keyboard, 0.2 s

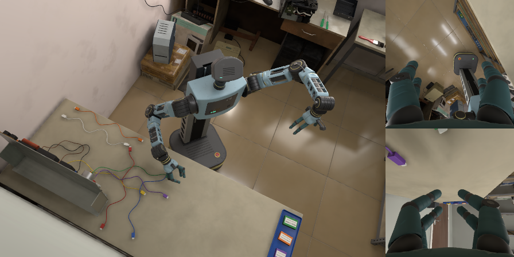R 60 1626 507, 57 66 -50, 66 0 75, 29, tips 19 -22 131, 19 23 131, -19 22 131, -19 -22 131. L 694 1269 698, 0 100 0, -91 0 -41, 112, tips 19 66 131, 19 -66 131, -19 -66 131, -19 66 131. Base. Camera 1730, 8 89 46, 100 -8 0

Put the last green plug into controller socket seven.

L> s1 B -42 -34 3.6
